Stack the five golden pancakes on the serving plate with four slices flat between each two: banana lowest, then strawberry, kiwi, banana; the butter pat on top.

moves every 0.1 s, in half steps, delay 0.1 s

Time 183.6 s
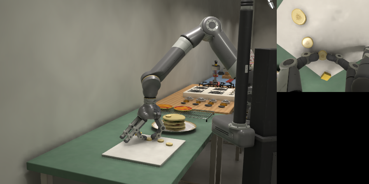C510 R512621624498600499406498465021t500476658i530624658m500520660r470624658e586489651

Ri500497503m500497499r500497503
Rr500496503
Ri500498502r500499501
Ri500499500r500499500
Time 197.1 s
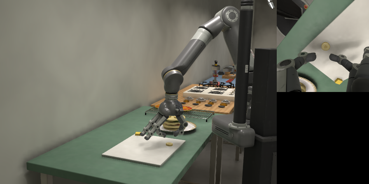C510 R535615608499600500406499467038t500468658i530625657m500529661r470625657e602479641

R496508478
R498502492
hold
hold
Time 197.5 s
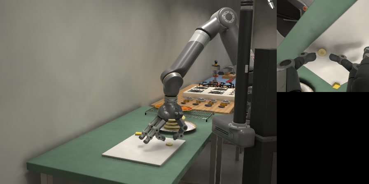C510 R535616606498600500406498467038t500468658i530625657m500529661r470625657e600479641

hold
R502514501
R502528501
R500526500
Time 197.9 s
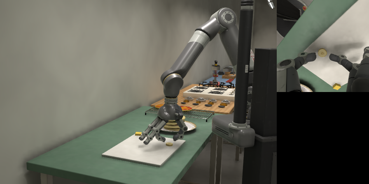C510 R535619606498600499406498467038t500468658i530625657m500529661r470625657e598480642

R500516500
R502508501500500500500
hold
R500502500
